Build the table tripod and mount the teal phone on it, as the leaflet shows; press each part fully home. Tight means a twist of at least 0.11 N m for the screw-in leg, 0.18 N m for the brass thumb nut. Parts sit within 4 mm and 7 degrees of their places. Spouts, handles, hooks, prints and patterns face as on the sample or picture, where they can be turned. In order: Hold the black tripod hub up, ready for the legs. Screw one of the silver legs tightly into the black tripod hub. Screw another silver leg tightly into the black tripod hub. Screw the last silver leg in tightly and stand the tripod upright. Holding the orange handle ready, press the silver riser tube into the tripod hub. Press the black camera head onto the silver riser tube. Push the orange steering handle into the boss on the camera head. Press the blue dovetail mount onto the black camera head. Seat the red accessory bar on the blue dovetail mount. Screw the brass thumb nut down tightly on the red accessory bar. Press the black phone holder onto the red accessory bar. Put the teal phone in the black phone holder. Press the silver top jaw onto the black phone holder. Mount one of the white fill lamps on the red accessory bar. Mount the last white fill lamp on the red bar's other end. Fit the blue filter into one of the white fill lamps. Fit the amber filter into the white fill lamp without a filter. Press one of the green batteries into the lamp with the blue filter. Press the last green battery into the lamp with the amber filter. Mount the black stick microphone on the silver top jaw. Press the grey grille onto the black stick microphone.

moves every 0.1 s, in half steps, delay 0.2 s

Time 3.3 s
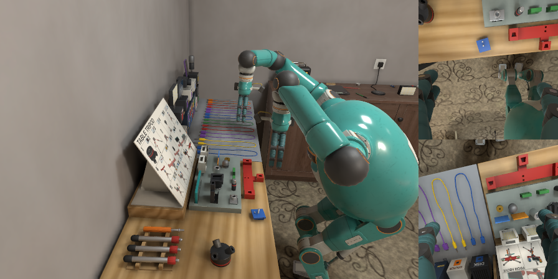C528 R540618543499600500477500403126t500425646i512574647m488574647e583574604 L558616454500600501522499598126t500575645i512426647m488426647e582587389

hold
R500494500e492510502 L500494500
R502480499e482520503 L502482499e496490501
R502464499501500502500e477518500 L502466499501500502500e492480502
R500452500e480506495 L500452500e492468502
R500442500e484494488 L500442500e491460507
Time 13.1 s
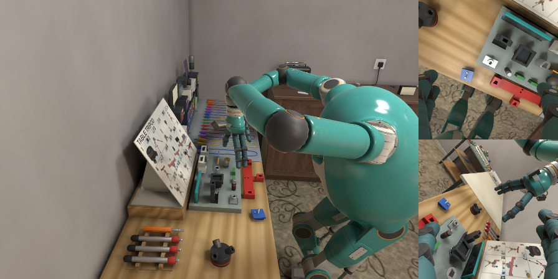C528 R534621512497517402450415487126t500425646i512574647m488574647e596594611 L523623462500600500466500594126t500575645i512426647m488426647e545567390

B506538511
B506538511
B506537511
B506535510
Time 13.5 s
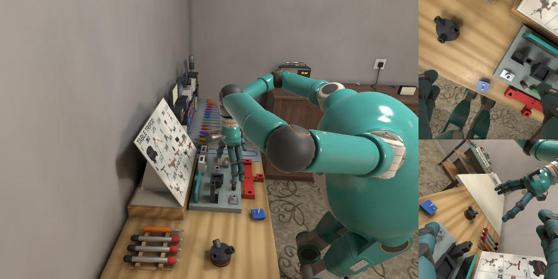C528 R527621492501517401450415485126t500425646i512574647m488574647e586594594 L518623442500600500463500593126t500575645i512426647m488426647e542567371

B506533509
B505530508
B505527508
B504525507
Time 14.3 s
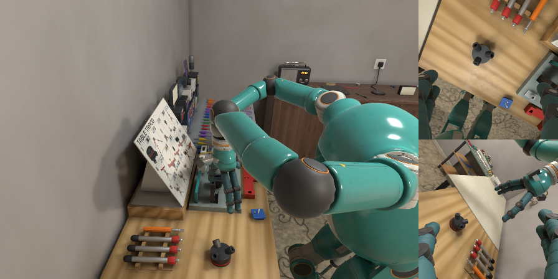C528 R519621461506517402451415482126t500425646i512574647m488574647e572594565 L512623410500600500459500591126t500575645i512426647m488426647e540567340

B501506502
hold
hold
hold
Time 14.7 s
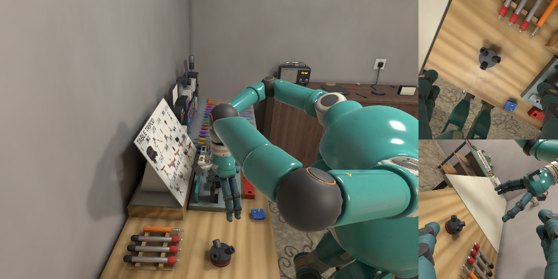C528 R518621455507517402451415482126t500425646i512574647m488574647e570594560 L511623404500600500458500591126t500575645i512426647m488426647e540567335

hold
hold
Rt500501500i500499500m500499500 L500514500t500498500i500502500m500502500
R498500501t500510500i500490500m500490500 L501530504t500490500i500510500m500510500
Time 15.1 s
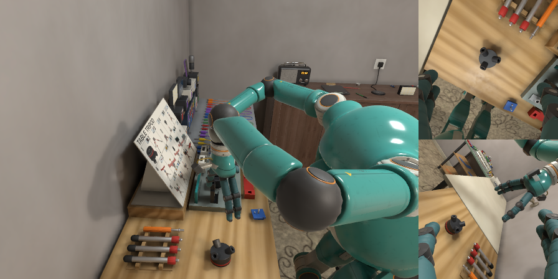C528 R517621456507517402451415482126t500425646i512574647m488574647e570594560 L511623404500600500458500591126t500575645i512426647m488426647e540567335

Rt500512500i500488500m500488500 L502550506t500488500i500512500m500512500
Rt500511500i500489500m500489500 L502564508t500489500i500511500m500511500
Rt500508499i500490499m500490499 L504576505500498500500t500497501i500501501m500501501
Rt500507500i500491500m500491500 L504582507t500486502i500511502m500511502
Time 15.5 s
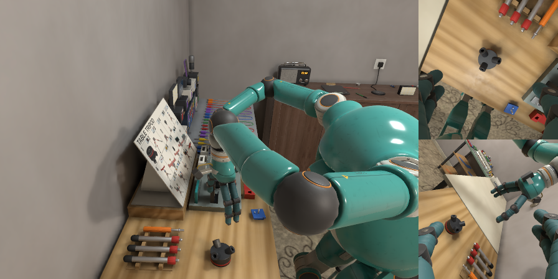C528 R517621456507517402451415482115t500433646i512565647m488565647e570594560 L511629405500600500458500591115t500567646i512435647m488435647e539569335

Rt500506500i500496500m500496500 L502582508t500501500i500503500m500503500
Rt500503500 L502574506t500500499i500501499m500501499e490530507
Rt500505501i500492500m500492500 L502562501t500501499i500499499m500499499
Rt500499500i500498500m500498500 L500550500t500481501i500513501m500513501
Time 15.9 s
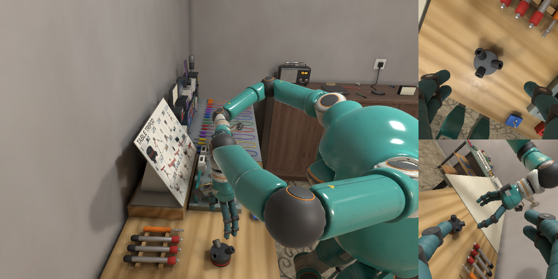C528 R517621455507517402451415482097t500442646i512555647m488555647e570594560 L512644406500600500457500590100t500558647i512441648m488441648e536578336

Rt500501500 L500536500t500497500i500502500m500502500
Rt500516499i500489500m500489500 L500524500t500504499i500497499m500497499
Rt500502500i500501500m500501500 L500512500
Rt500506500i500496500m500496500
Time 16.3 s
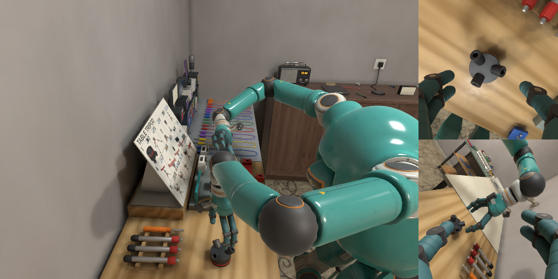C528 R517621455507517402451415482091t500444646i512552647m488552647e570594560 L512657407500600500457500590084t500550647i512449648m488449648e534582337

Rt500493500i500506500m500506500
Rt500495499
L500502500
L502516499
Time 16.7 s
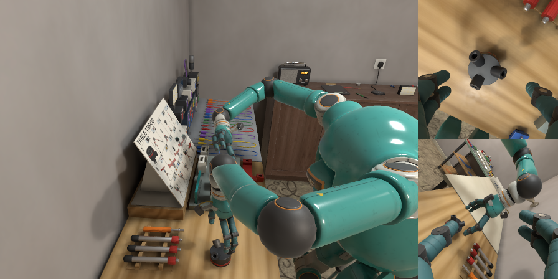C528 R517621456507517402451415482083t500449646i512550647m488550647e570594560 L512659407500600500457500590102t500560646i512441647m488441647e534583337

L504534499
L504550501
L500556500498498501500
L500552500
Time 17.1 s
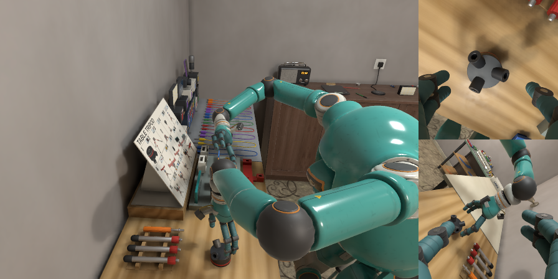C528 R517621455507517402451415482089t500446645i512552647m488552647e570594560 L513664407500600500457500590102t500560646i512441647m488441647e534585337

L500542500500500500500
L500532500
L502526499
L500514500e499500504
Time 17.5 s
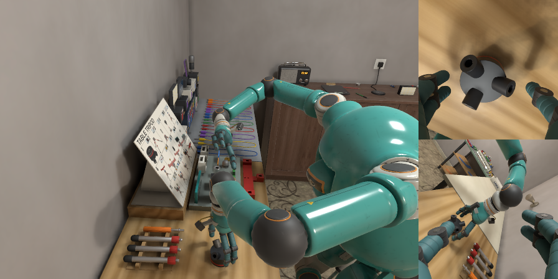C528 R517621455507517402451415482089t500446645i512552647m488552647e570594560 L513674407500600499456501590102t500560646i512441647m488441647e533591339

hold
hold
hold
L500500500t500495500i500504500m500504500
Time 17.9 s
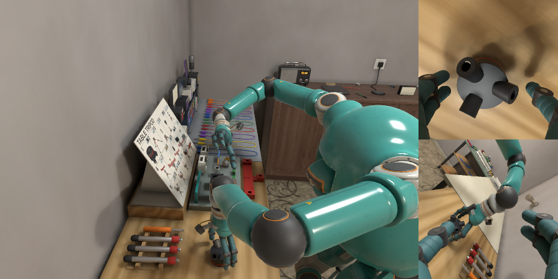C528 R517621456507517402451415482089t500446645i512552647m488552647e570593560 L513677407500600500456500590102t500560646i512441647m488441647e533592339

Lt500494500i500505500m500505500
Li500505500m500505500
Li500505500m500505500
Li500505500m500505500
Li500505500m500505500
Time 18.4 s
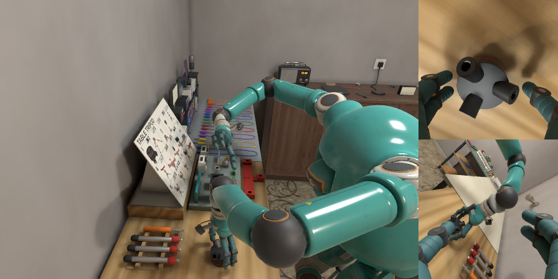C528 R517621455507517402451415482089t500446645i512552647m488552647e570594560 L513677407500600500456500590091t500554646i512446647m488446647e533592339

Lt500498500i500505500m500505500
Lt500497500i500505500m500505500
Lt500496500i500505500m500505500
Lt500496500i500505500m500505500
Lt500496500i500505500m500505500
Lt500496500i500505500m500505500
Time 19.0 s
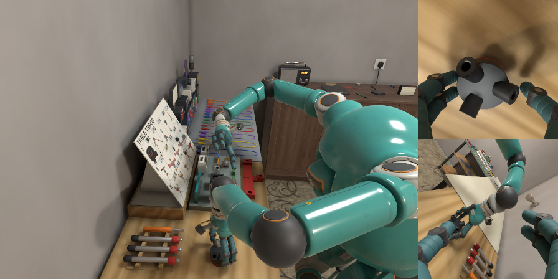C528 R517621455507517402451415482089t500446645i512552647m488552647e570594560 L513677407500600500456500590080t500551646i512454646m488454646e533592339

Lt500496500i500500501m500505500
Lt500496500i500499500m500505500
Lt500496500m500505500
Lt500501500m500501500
Lt500491499i500508499m500508499
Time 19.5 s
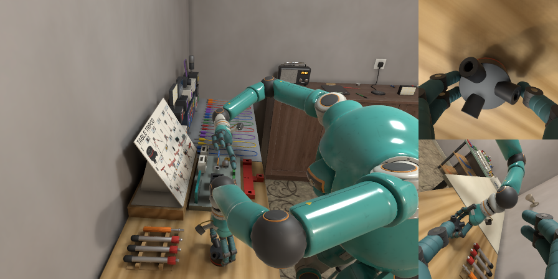C528 R517621455507517402451415482089t500446645i512552647m488552647e570594560 L513677407500600500456500590072t500546646i512456647m488459647e533592339

Lt500479497i500517498m500516498
L500498500t500471494i500522497m500522496
L500482500t500474495m500522496
L500462500502498499500t500474494i500526495m500528494
L501438504509492502500t500477496i500527495
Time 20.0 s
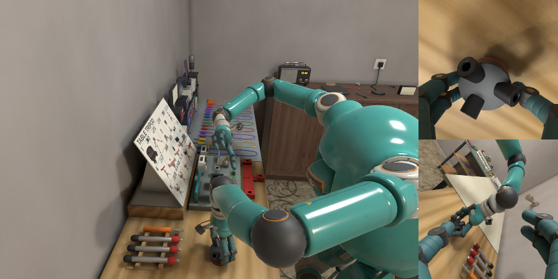C528 R517621456507517402451415482089t500446645i512552647m488552647e570594560 L513676407500600499456501590061t500538644i512459646m488461646e533592339

L503428510517484501500t500478496
L503436512527474501500
L505452511536464496500
L505466511542460494500
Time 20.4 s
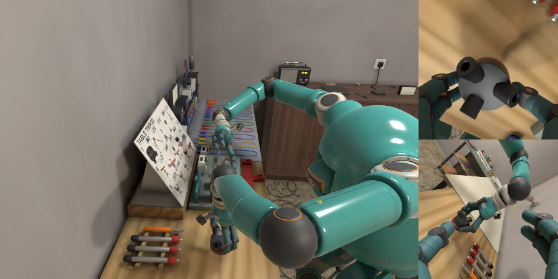C528 R517621456507517402451415482089t500446645i512552647m488552647e570594560 L513664408499600508449492586060t500537644i512459647m488461647e535587335

L505470511543460492500
L505470511542462488500
L506472513544464486500
L506472513545464483500e542504457
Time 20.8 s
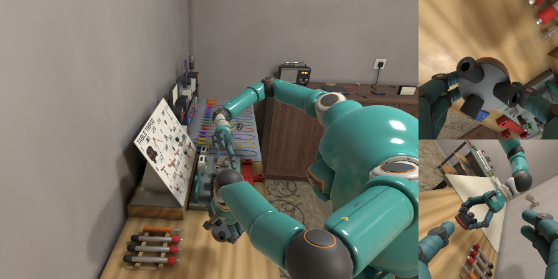C528 R517621455507517402451415482089t500446645i512552647m488552647e570594560 L514656411498593538426473562060t500537644i512459647m488461647e543587323

L506472513545466481500e541506461
L504472513543468477500e536512467
L506472515545470475500e534516472
L506478515546472470500
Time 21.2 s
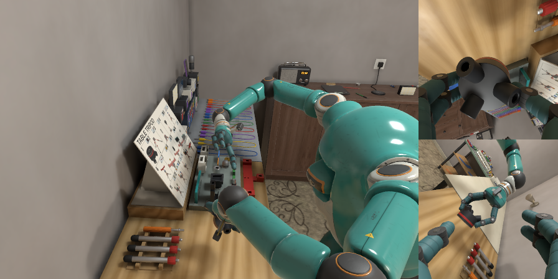C528 R517621455507517402451415482089t500446645i512552647m488552647e570594560 L515649415496576565410469530060t500537644i512459647m488461647e552588314

L506472515546476470500
L504474515545478469500
L507474517545480467500
L507474519547484466500
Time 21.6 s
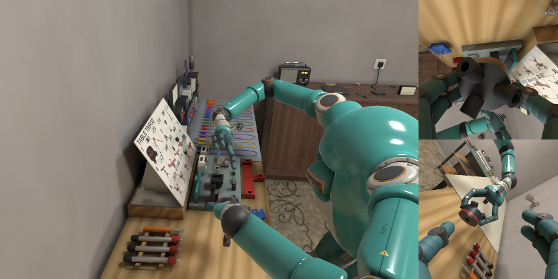C528 R517621455507517402451415482089t500446645i512552647m488552647e570594560 L516643418495552585401485503060t500537644i512459647m488461647e559593308

L507474519546486464500
L505474519545490462500
L505474519545492462500
L505474519546496464500
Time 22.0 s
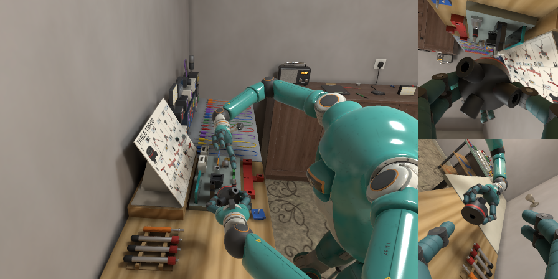C528 R517621455507517402451415482089t500446645i512552647m488552647e570594560 L517637422494523597401513491060t500537644i512459647m488461647e564606306

L507472519544498465500
L508470521537502471500
L506470521527502478500
L505472519517502485500
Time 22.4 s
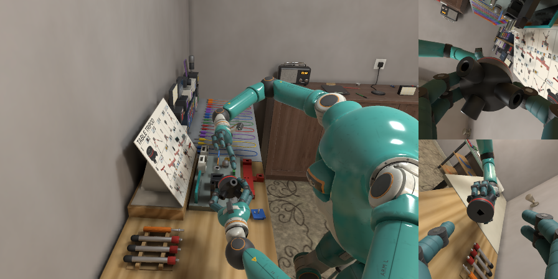C528 R517621455507517402451415482089t500446645i512552647m488552647e570594560 L518631426493493600409541497058t500537644i512461647m488463647e568624309

L504476515509502493500
L503486510
L501496504502500499500
hold
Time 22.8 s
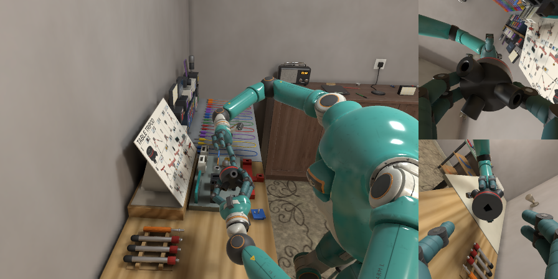C528 R517621456507517402451415482089t500446645i512552647m488552647e570594560 L519625429494483598413549503058t500537644i512461647m488463647e568630312

hold
R498504484498496499500
R495510468495492497500
R496514455492486494500
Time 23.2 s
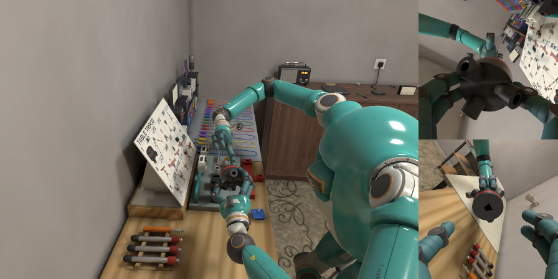C528 R517621455507517402451415482089t500446645i512552647m488552647e570594560 L519625430494482598413549503058t500537644i512461647m488463647e567631312

R498512449490482493500
R503510443492484492500
R506508442495490495500
R509506452 L502498499
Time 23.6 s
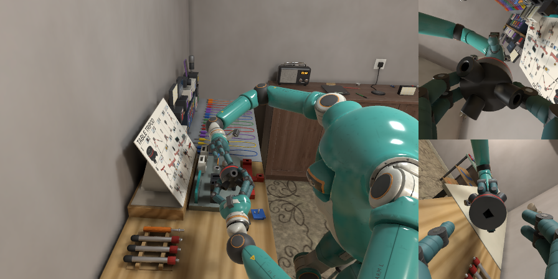C528 R517624445518510402449416482089t500446645i512552647m488552647e561600553 L519626430494482598413549503058t500537644i512461647m488463647e567631312

R510504462
R508502471
R506502476
R503500487
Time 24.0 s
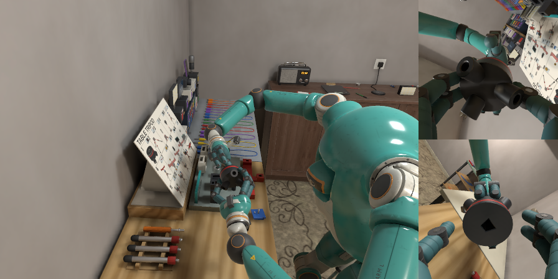C528 R519625435522508403449416481089t500446645i512552647m488552647e556604547 L519625430494482598413549503058t500537644i512461647m488463647e568631312

R501500496
hold
Rt500508500i500497499m500497499
hold
Ri500496499m500496499
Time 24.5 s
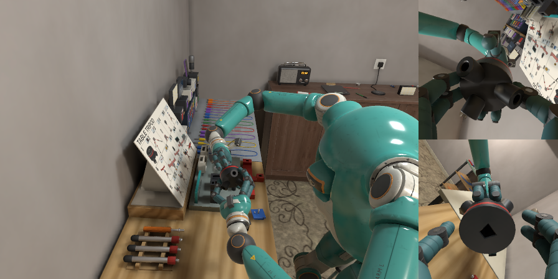C528 R519625433521509403449416481089t500446645i512552647m488552647e554604546 L519625430494482598413549503058t500537644i512461647m488463647e568631312

Rt500502500i500495500m500495500
Ri500494500m500494500
Ri500494500m500494500
Rt500502500i500495500m500495500
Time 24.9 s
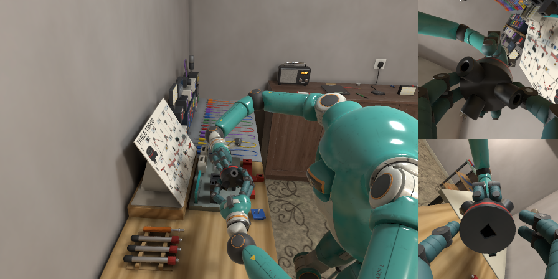C528 R519625433521509403449416481077t500453645i512547646m488547646e554604546 L519625430494482598413549503058t500537644i512461647m488463647e568631312

Rt500503500i500495500m500495500
Rt500503500i500495500m500495500
Rt500505500i500495500m500495500 Lt500478497i500524494m500525493
Rt500505500i500495500m500495500
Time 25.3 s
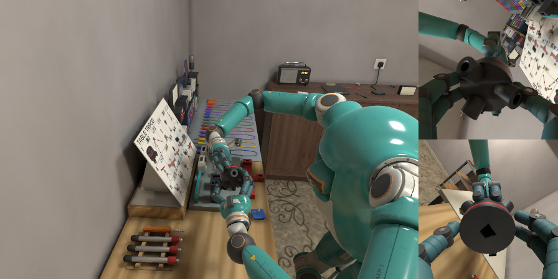C528 R519625433521509403449416481069t500455645i512541646m488541646e554604546 L519625430494482598413549503058t500537644i512461647m488463647e568631312

Rt500505500i500495500m500495500
Rt500505500i500495500m500495500
Rt500506500
Rt500521496i500485498m500485498
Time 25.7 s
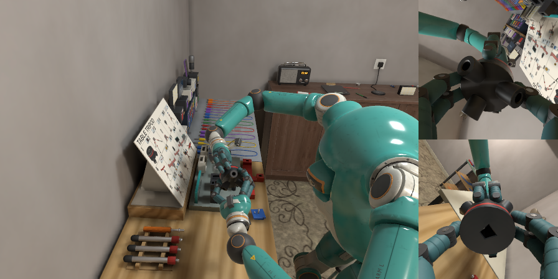C528 R519625433521509403449416481061t500459645i512537646m488537646e554604546 L519625430494482598413549503058t500539645i512462646m488465646e568631312

Rt500535490i500475494m500475494 Lt500475496i500522495m500523494
Rt500539487i500471492m500471492
Rt500539486i500469491m500469491
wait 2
L500500500t500487499i500512498m500512498
Lt500500499i500501500m500501500
Lt500501500i500498500m500499500
Lt500502500i500497500m500497500
Lt500503500i500497500m500497500
Lt500507500i500492500m500490500
Lt500517500i500485500m500483500
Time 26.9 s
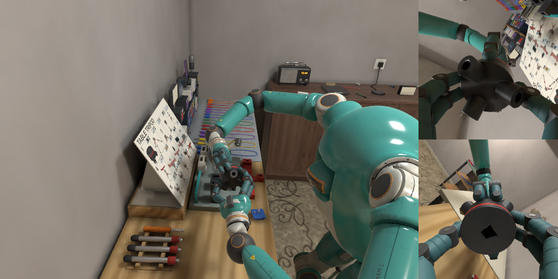C528 R519625433521509403449416481056t500462645i512535646m488535646e554604546 L519625430494482598413549503063t500542645i512460646m488463646e567631312

Lt500518500i500483500m500481500
Lt500512500i500488500
Lt500505500m500493500
hold
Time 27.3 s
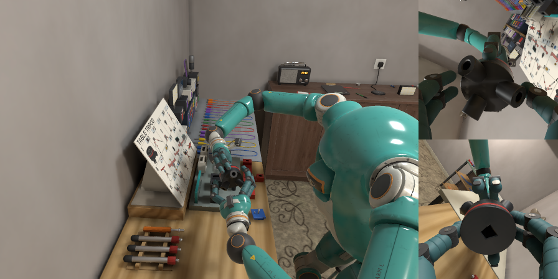C528 R519625433521509403449416481056t500462645i512535646m488535646e554604546 L519625430494482598413549503091t500555645i512447647m488448647e567631312

hold
hold
hold
hold
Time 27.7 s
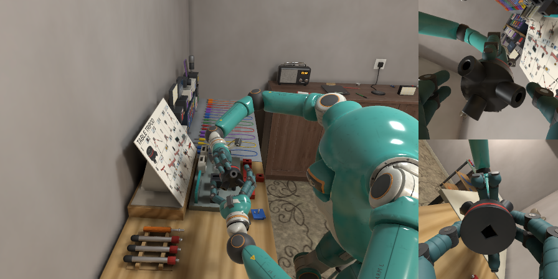C528 R519625433521509403449416481056t500462645i512535646m488535646e554604546 L519625430494482598413549503102t500560645i512441647m488441646e568631312

hold
L501504481
L503508458t500494500i500504500m500505500
L505512428t500486500i500512500m500512500
L504516412499500502500i500512500m500512500
L482522420489498512500i500512500m500512500
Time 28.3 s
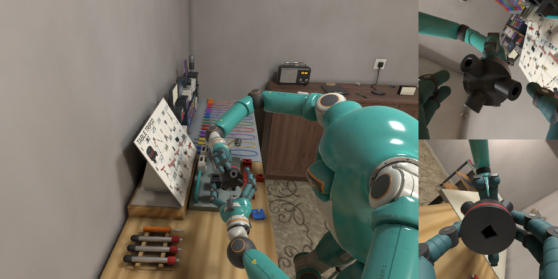C528 R519625433521509403449416481056t500462645i512535646m488535646e554604546 L519626425494482598413549503101t500560645i512442647m488442646e570630310

L456526442479496522500t500496500i500512500m500512500
L448522465472496533500t500497500i500512500m500512500
L452518478465496539500t500495500i500512500m500512500
L458514485461498544500t500493500i500512500m500512500
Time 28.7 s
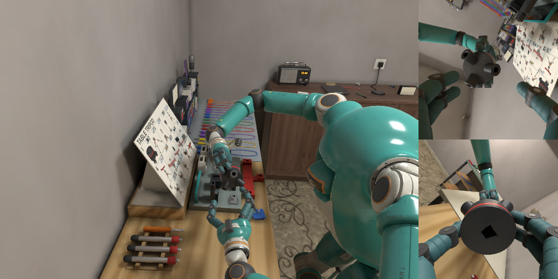C528 R519625433521509403449416481056t500462645i512535646m488535646e554604546 L516631409493490599409542498074t500547645i512456647m488456646e576623304

L461514486459502545500t500491500i500512500m500512500
L461512488459506545500t500488500i500512500m500512500
L462512490458508543500t500488500i500505500m500505500
L462514490458510541500t500488500i500505500m500505500
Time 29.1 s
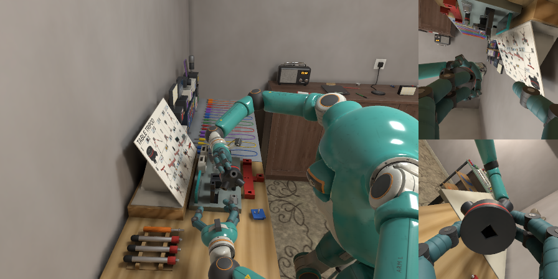C528 R519625433521509403449416481056t500462645i512535646m488535646e554604546 L506635405492514599401509490053t500540645i512470647m488470647e570614304

L462514490460514541500t500498500i500501500m500501500
L460512491460516541500t500494498i500508498m500508498
L462512492459520539500t500497500i500501500m500501500
L462514492458522537500t500496500
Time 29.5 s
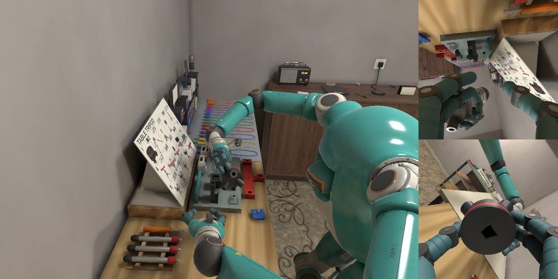C528 R519625433521509403449416481056t500462645i512535646m488535646e554604546 L498638403490540591403476500034t500528645i512477647m488477647e563606306

L461514494458526535500t500497501i500498501m500498501
L461514494457528533500t500494499i500505499m500505499
L461514494457530531500t500486495i500512496m500512496
L461514494458532528500t500500501i500499500m500499500
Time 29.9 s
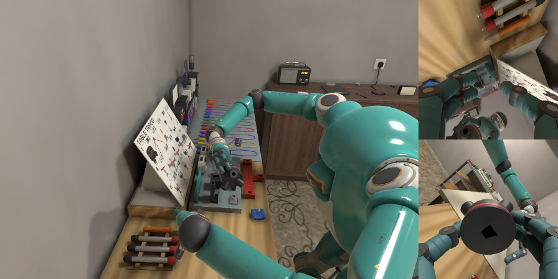C528 R519625433521509403449416481056t500462645i512535646m488535646e554604546 L489642401490563577415454527028t500524645i512479646m488479646e555602311

L461514494460534526500
L461514494458536522500
L463516496458538520500t500503501
L463516496459540518500
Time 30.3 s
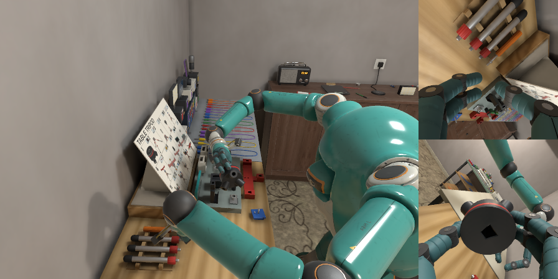C528 R519625433521509403449416481056t500462645i512535646m488535646e554604546 L481645400490582557437451560021t500520645i512482646m488482645e546599320

L462516496461542515500
L462516496460542511500
L462520498459542510500
L458524497462542505500
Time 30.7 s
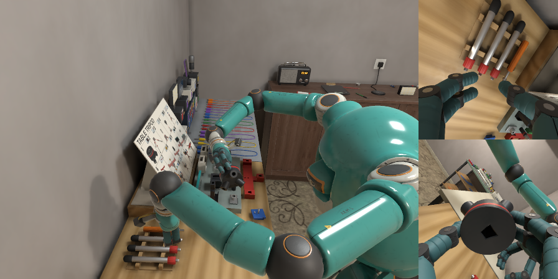C528 R519625433521509403449416481056t500462645i512535646m488535646e554604546 L473649398491594533465466587027t500522646i512479646m488479646e536596332

L455528496465538502500
L457536495473528501500
L463544496484518502500
L478542496492510500500
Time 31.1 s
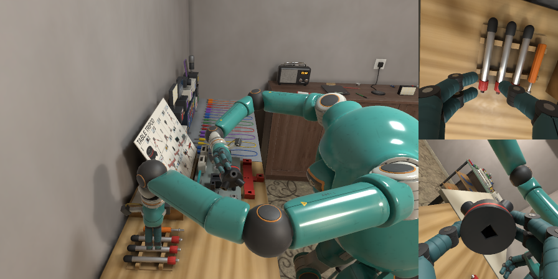C528 R519625433521509403449416481056t500462645i512535646m488535646e554604546 L464655397493599508495492600027t500523646i512479646m488479646e529595349

L491534498
L498520501
hold
hold
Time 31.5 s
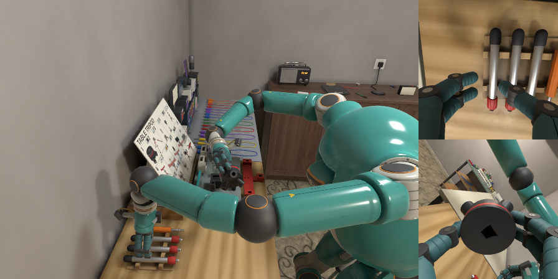C528 R519625433521509403449416481056t500462645i512535646m488535646e554604546 L459662396494600500504500600027t500523646i512479646m488479646e526599358

hold
R499496504507506502500 L500510506501498502500
R498490507514512504500 L502524514
R495484512523520506500 L502536514500498500500
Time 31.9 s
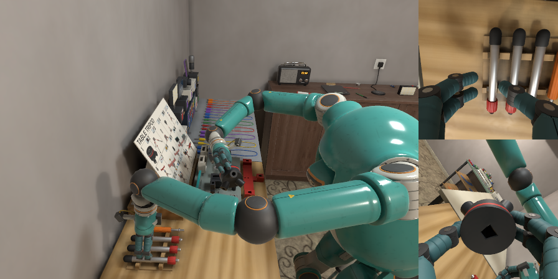C528 R519625433521509403449416481056t500462645i512535646m488535646e554604546 L458664396493600500504500600027t500523646i512479646m488479646e527599358

R496482514529526508500 L500542508500498500500
R496482516529526508500 L499540504500498500500
R496484514525522507500 L498532501
R496488509518516505500 L498524501
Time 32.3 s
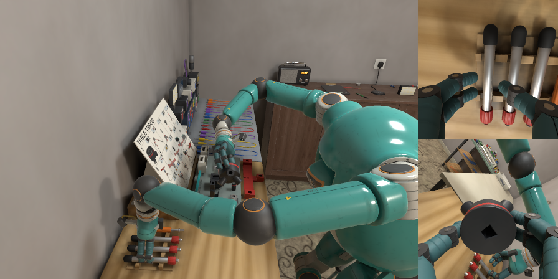C528 R518622435504527404449418474056t500462645i512535646m488535646e558592551 L459672399493600500502500600027t500523646i512479646m488479646e526603360

R498490507513512503500 L498522499
hold
L500504500
hold
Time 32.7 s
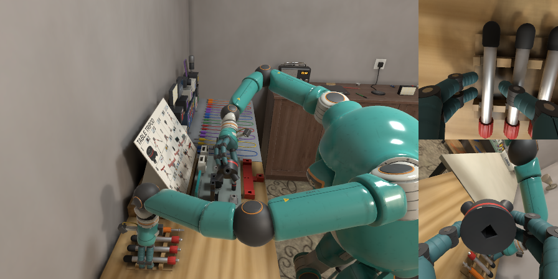C528 R517620437493539408449420470056t500462645i512535646m488535646e561579552 L458677399493600500502500600027t500522646i512479646m488479646e527606362

hold
hold
R500498500 Lt500495499i500504500m500503500
Lt500494499m500504500
Lt500494500i500504500m500504500
